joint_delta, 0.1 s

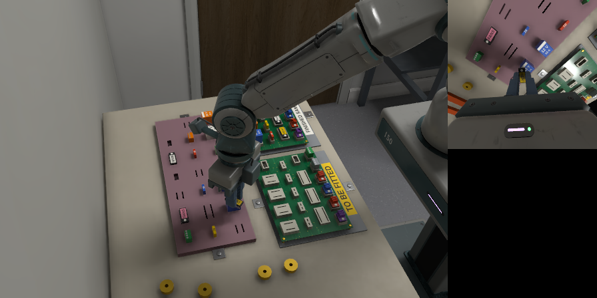R joints -33 43 -39 102 35 48 23, 575 49 52, 0 0 -100, -71 -70 0, 13. Torso joints 548. Base. Camera 711 566 730, -15 -69 -71, -98 22 0

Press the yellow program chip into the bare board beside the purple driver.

R514443563570435449275487 B500500500
